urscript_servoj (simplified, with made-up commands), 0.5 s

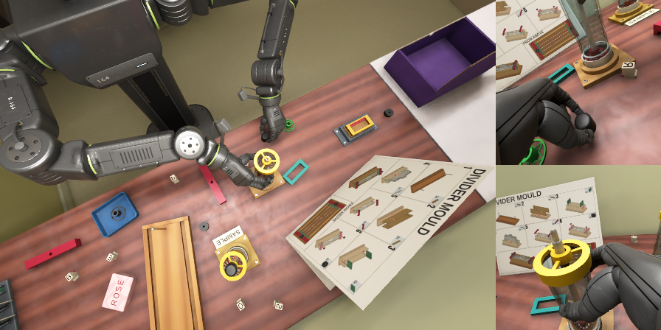R joints 93 0 -99 80 -138 40 -50, 562 241 137, 4 78 -63, 100 -4 0, 47, tips 12 9 104, 20 69 105, 5 69 105, -8 36 47, -18 35 43. L joints 73 90 -88 129 55 -44 65, 441 315 22, 4 -26 -96, -99 -13 0, 12, tips 13 -22 105, 13 -56 106, 5 -37 63, -8 -34 55, -18 -33 49. Torso joints 665. Base. Camera 687 144 696, -26 11 -96, 43 90 -2
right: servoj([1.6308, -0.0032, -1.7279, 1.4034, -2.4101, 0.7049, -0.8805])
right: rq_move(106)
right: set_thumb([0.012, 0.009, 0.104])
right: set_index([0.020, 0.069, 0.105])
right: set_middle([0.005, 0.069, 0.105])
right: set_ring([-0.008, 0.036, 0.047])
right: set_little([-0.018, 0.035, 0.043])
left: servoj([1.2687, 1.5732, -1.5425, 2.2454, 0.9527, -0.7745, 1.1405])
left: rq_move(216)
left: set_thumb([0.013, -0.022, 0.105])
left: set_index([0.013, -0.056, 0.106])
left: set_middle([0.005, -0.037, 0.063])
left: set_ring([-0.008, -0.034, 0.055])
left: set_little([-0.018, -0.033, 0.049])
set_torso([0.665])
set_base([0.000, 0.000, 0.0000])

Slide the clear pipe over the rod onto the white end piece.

right: servoj([1.6174, -0.0057, -1.7312, 1.3997, -2.4282, 0.7018, -0.8729])
right: rq_move(152)
right: set_thumb([0.016, 0.043, 0.095])
right: set_index([0.018, 0.051, 0.102])
right: set_middle([0.005, 0.053, 0.102])
right: set_ring([-0.008, 0.035, 0.047])
right: set_little([-0.018, 0.035, 0.042])
left: servoj([1.3108, 1.5792, -1.4910, 2.2561, 1.0513, -0.8423, 1.0771])
left: rq_move(255)
left: set_thumb([0.017, -0.054, 0.090])
left: set_index([0.019, -0.025, 0.090])
left: set_middle([0.005, -0.037, 0.059])
left: set_ring([-0.008, -0.034, 0.052])
left: set_little([-0.018, -0.033, 0.047])
set_base([0.000, 0.000, -0.0004])
